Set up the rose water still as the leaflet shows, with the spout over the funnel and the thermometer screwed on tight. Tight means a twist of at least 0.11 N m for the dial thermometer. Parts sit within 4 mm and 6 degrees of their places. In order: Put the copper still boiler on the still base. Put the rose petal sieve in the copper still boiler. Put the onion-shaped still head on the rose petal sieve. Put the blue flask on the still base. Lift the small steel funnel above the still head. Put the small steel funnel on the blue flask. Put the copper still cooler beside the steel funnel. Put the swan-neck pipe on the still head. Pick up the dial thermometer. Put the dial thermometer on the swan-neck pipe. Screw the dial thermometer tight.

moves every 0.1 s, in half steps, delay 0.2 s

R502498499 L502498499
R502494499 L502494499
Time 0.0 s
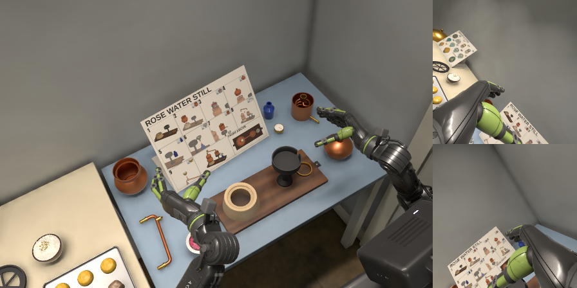C554 R556738434406526520518493598096t515488623i521606624m504606625r487607622l472604602e633795402 L463707380506523597600502493096t515512623i521394624m504394625r487393622l472396602e452750289

R502486499e500488500 L504486499e500488500
R502476499e501476498 L504474499e499476498
R503464497e501466498 L504462499e499464498
R503454497e499458502 L502454499e501458502
R502444499e494450508 L502444499e500454508
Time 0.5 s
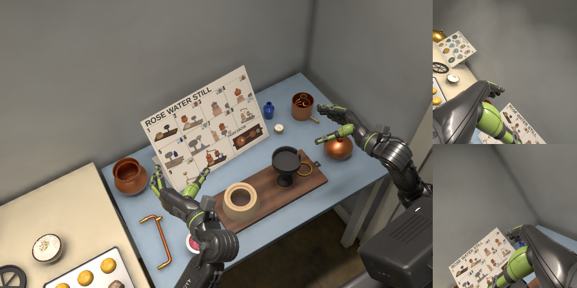C554 R556734434406527519518493598096t515488623i521606624m504606625r487607622l472604602e632792402 L463703380506523597600501493096t515512623i521394624m504394625r487393622l472396602e452747289

R502448499e495452506 L502448499e500454506
R502456499e500458500 L501456498e500458500
R502458499e502460499 L503458497e499460498
R504458499e500460500 L503456497e500458500
R503460497e502462499 L503458497e499460498
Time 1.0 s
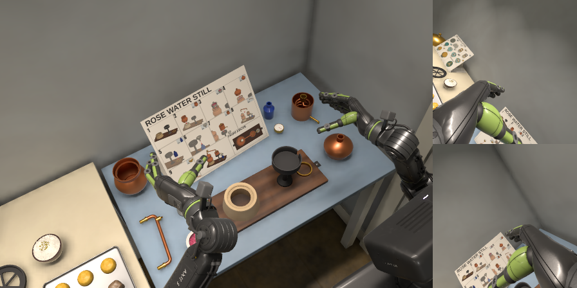C554 R556721434406527519518493598096t515488623i521606624m504606625r487607622l472604602e632779403 L463690380506523597600501493096t515512623i521394624m504394625r487393622l472396602e452735291

R501458498e500462500 L502458499e500462500
R502456499e500458500 L502456499e500460500
R502456499e500458500 L502456499e500458500
R504460499e501462498 L503458497e499460498
R504458499e500460500 L503458497e500460500
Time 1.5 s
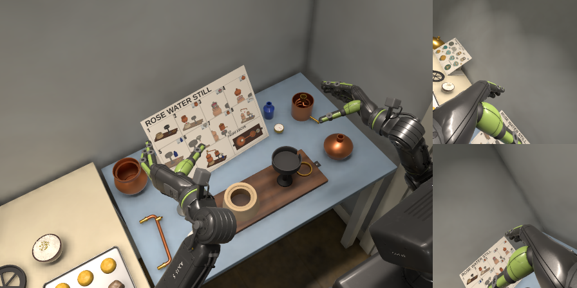C554 R556709434406527519518493598096t515488623i521606624m504606625r487607622l472604602e632768403 L463678380506523597600501493096t515512623i521394624m504394625r487393622l472396602e452723291

R503458497e501462498 L504460499e499462498
R501456498e500458500 L502456499e500458500
R502458499e500460500 L502456499e500460500
R502462499e501464498 L503460497e499462498
R504470499e508470491 L503470497e500466492
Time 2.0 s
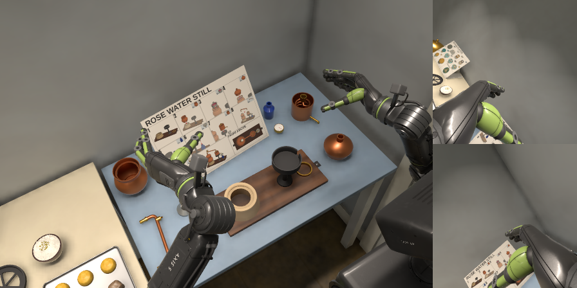C554 R556698434406526519518493598096t515488623i521606624m504606625r487607622l472604602e632757403 L463667380506523597600501493096t515512623i521394624m504394625r487393622l472396602e452712290

R503480497e508480491 L504482499e500478492
L504492499
hold
R502498499
hold
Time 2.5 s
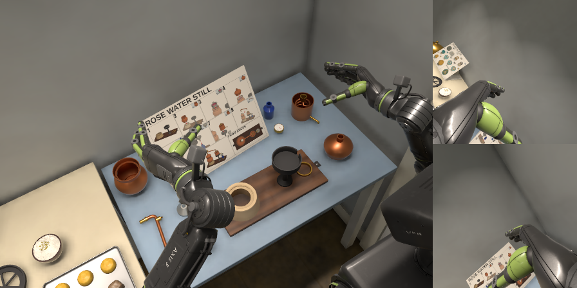C554 R556693434406527520518493598096t515488623i521606624m504606625r487607622l472604602e633750402 L463662380506523597600501493096t515512623i521394624m504394625r487393622l472396602e452705289

hold
B501501500
B506508500
B515518500
B524529500
B530537500
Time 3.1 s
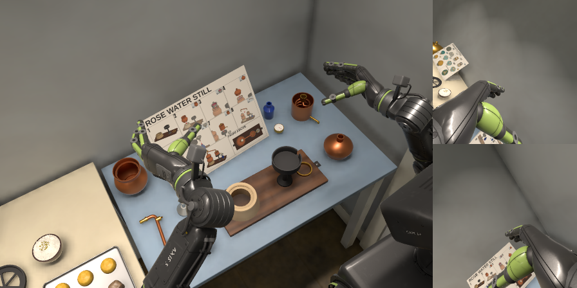C554 R555693435405526520518493598096t515488623i521606624m504606625r487607622l472604602e631750402 L462661380506523597600502493096t515512623i521394624m504394625r487393622l472396602e451705289

B535543500
B537546500
B536545500
B532540500
B528533500
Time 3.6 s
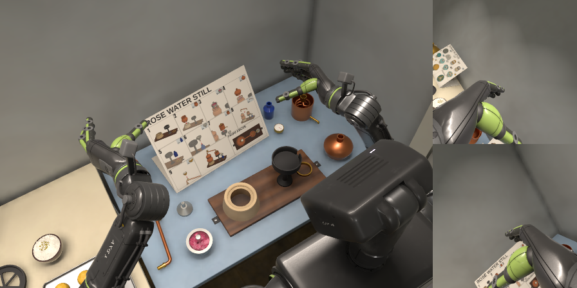C554 R524693440406527519518493598096t515488623i521606624m504606625r487607622l472604602e605750406 L431662385506523597600501493096t515512623i521394624m504394625r487393622l472396602e424705293

B521525500
B511514500
hold
hold
hold
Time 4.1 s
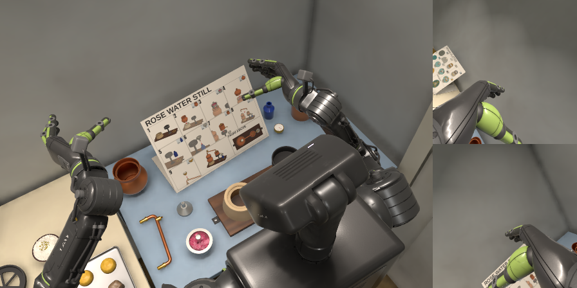C554 R506693442406527519518493598096t515488623i521606624m504606625r487607622l472604602e585750410 L414663388507523597600501493096t515512623i521394624m504394625r487393622l472396602e404705297

hold
hold
hold
hold
hold
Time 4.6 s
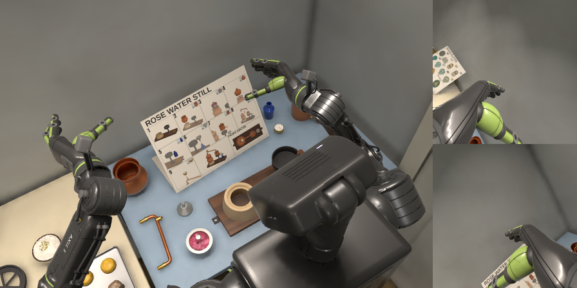C554 R508693442406527519518493598096t515488623i521606624m504606625r487607622l472604602e585750410 L415662388506523597600501493096t515512623i521394624m504394625r487393622l472396602e404705297

hold
hold
L502498499t500501500i500499500
Lt500506498i500493497m500496498r500499499
Lt500514493i500484491m500489494r500492496l500496497
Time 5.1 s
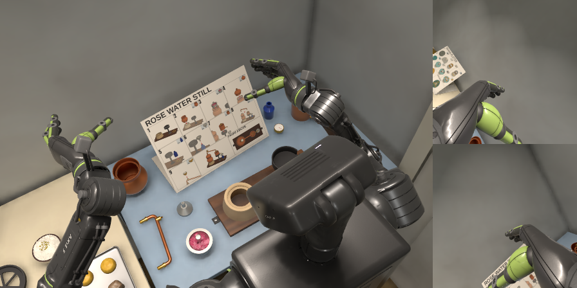C554 R508693442406526520518493598096t515488623i521606624m504606625r487607622l472604602e585750410 L415662388506523597600502493096t515512623i521394624m504394625r487393622l472396602e404705297

Lt502520487i500479485m500481487r500484490l499489492
Lt502518486i500483487m500481486r500482488l499485488
Lt499510491i500489490r500488491l498485486
Li500495494m500493494r500493494
Lt499501498r500494495
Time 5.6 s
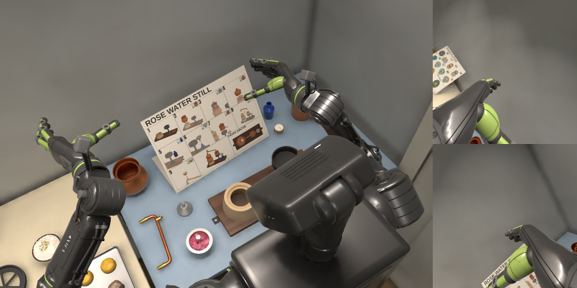C554 R508693442406527519518493598096t515488623i521606624m504606625r487607622l472604602e585750410 L415662388506523597600501493096t517534610i521374611m504374612r487376611l471384593e404705297

Lt500501498m500499499r500496496l499497496
L502504501t500494506i500511510m500512510r500512509l501506505
L500518508t500488510i500511510r500513510
L498538515498502501500i500512510m500513510r500512509l501505505
L493560525497502503500t500491506i500508505m500506504l500502501
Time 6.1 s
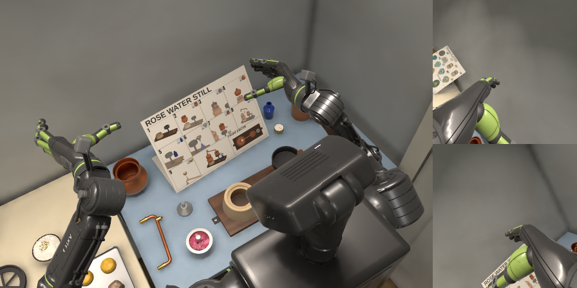C554 R508693442406527519518493598096t515488623i521606624m504606625r487607622l472604602e585750410 L415663388506523597600502493096t515533610i521375612m504375613r487376611l472384594e404705297

L489578534497504503500t500494503m500504503r500503502
L489590539495506504500t500498502i500504502m500501501
L487594541495506506500t500497500i500508503m500505501e509534481
L489594541493506506500t500504498i500500499m500501500e509532487
L489596541493506504500t500498500i500499499m500501500e511536495
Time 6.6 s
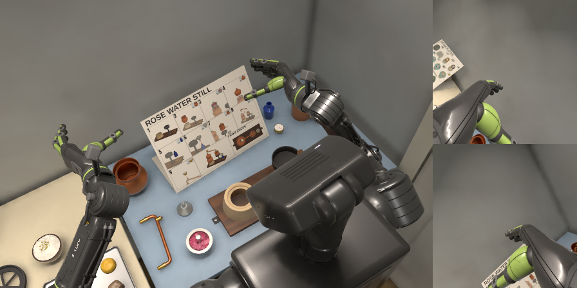C554 R508693442406527519518493598096t515488623i521606624m504606625r487607622l472604602e585750410 L412684397510527596599504489096t515521619i521387620m504385621r487385617l472389597e406714292

L488594543493508506500t500489504i500503501m500503501e511534501
L488596543492508507500t499500500i500498500m500499500
L487594541492508507500t500497501i500500501m500501500
L487594541492508507500t500505498i500496499m500497500l500500501
L489594541490508507500
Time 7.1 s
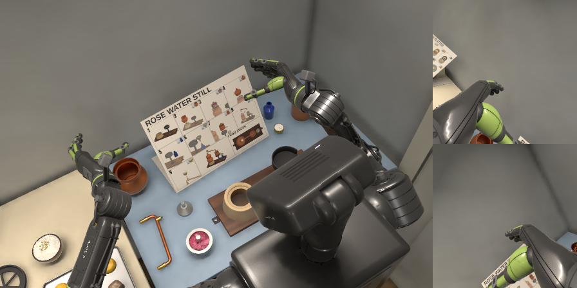C554 R508693442406527520518493598096t515488623i521606624m504606625r487607622l472604602e584750410 L408711409515534593598509481096t515517620i521389621m504387621r487385617l472389597e408723291

L489594541492508507500
L488596543492510507500e514530527
L487592541492508507500e513524530
L487592541492508507500
L487594541492508507500
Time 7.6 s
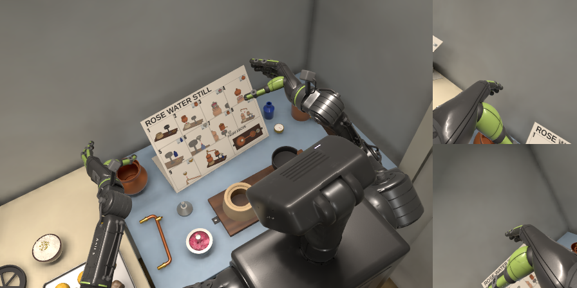C554 R508693442406527520518493598096t515488623i521606624m504606625r487607622l472604602e584750410 L405738421521543588595513471096t515520619i521386620m504385621r487385617l472389597e412733296

L487594541493506506500
L488592543493506504500
L488592543493506504500
L487588541495504506500e527522557
L488584537495502506500e532522559
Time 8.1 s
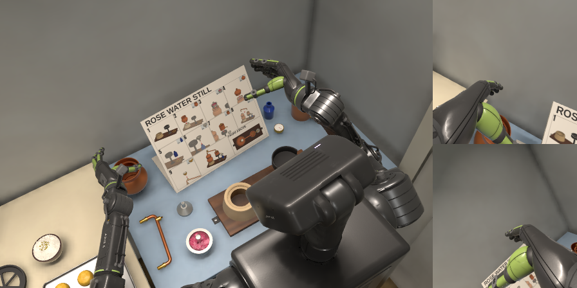C554 R508693442406527520518493598096t515488623i521606624m504606625r487607622l472604602e585750410 L401765433525550583592515463096t515520619i521386620m504385621r487385617l472389597e418742307

L490566530497502503500
L494542521
L497522511
L499508502
hold
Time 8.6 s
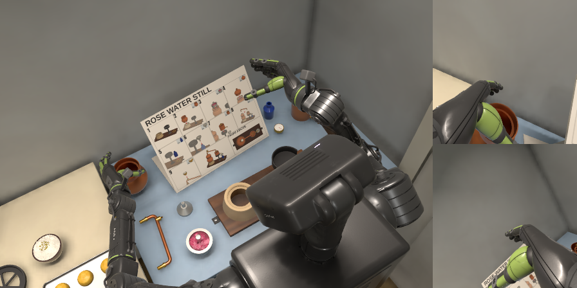C554 R508693442406527520518493598096t515488623i521606624m504606625r487607622l472604602e585750410 L399785441526553581590517460096t515520619i521386620m504385621r487385617l472389597e426747320

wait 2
L502496499
hold
L502494499
L501492498
L501494498
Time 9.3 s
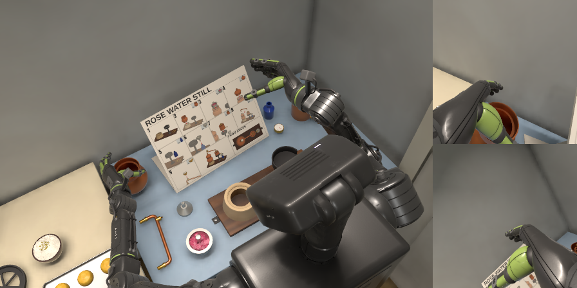C554 R508693442406527519518493598096t515488623i521606624m504606625r487607622l472604602e585750410 L398785441526553581590517460096t515520619i521386620m504385621r487385617l472389597e427748322

hold
hold
L499510498
L499526498
L499536498
L499538498
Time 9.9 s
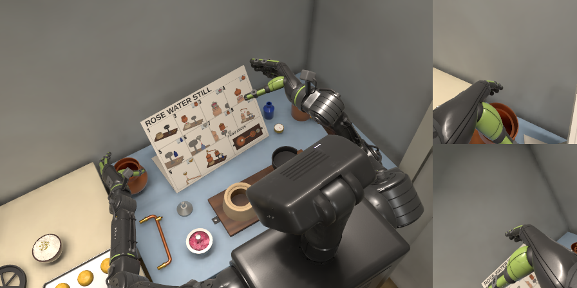C554 R508693442406526519518493598096t515488623i521606624m504606625r487607622l472604602e585750410 L398786441526553581590517460096t515520619i521386620m504385621r487385617l472389597e428748322

L499536498
L501528498
L501514498
hold
L501498498
